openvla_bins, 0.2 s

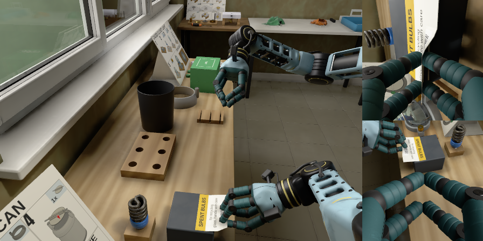R 130 -60 800, -29 88 -37, -94 -18 31, 0, tips 19 -5 130, 19 8 130, -19 6 130, -19 -7 130. L 106 218 652, -82 43 39, 56 76 33, 0, tips 18 6 130, 19 -6 131, -19 -6 131, -19 6 130. Base. Camera 1373, 0 -86 -51

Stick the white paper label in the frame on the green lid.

128 128 128 128 128 128 0 128 128 128 128 128 128 128 128 128 128 128 128 128 128 128 128 128 128 0 128 128 128 128 128 128 128 128 128 128 128 128 128 128 128
